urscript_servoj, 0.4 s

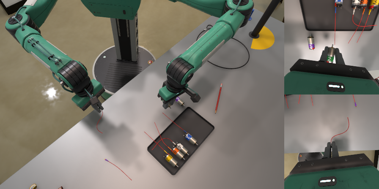R joints 89 6 -81 63 89 -82 -1, 707 80 102, 8 25 -97, 85 -52 -6, 4. L joints 102 57 -104 95 -84 79 -99, 633 357 80, 10 -7 -99, 69 -71 12, 24. Torso joints 510. Camera 1028 307 814, -50 -8 -86, -15 99 0
servoj([1.5474, 0.1027, -1.4210, 1.1076, 1.5489, -1.4329, -0.0162]) # right
rq_move(246) # right
servoj([1.7788, 0.9945, -1.8069, 1.6525, -1.4688, 1.3809, -1.7290]) # left
rq_move(200) # left
set_torso([0.510])

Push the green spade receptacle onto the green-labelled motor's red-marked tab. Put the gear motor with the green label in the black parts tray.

servoj([1.5124, 0.1489, -1.3132, 1.2065, 1.5943, -1.3342, -0.2024]) # right
rq_move(254) # right
servoj([1.7320, 0.9716, -1.7310, 1.5248, -1.2106, 1.3920, -1.8635]) # left
rq_move(255) # left
set_torso([0.509])
